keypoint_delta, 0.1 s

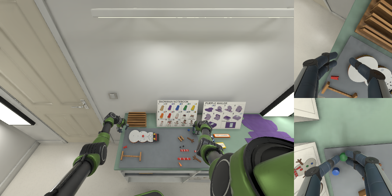R 484 964 532, 0 100 1, 0 1 -100, 13, tips 0 -16 145, 12 14 146, -12 14 146. L -230 901 519, 0 100 0, 92 0 38, 28, tips 0 23 145, 12 -22 147, -12 -22 146. Base. Camera 1849, 0 68 73, 100 0 0

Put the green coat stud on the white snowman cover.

R500501499499500487499499512t500505499i500497500m500497500 L500500500504500502496500499t500500500i500500500m500499501 B500500500
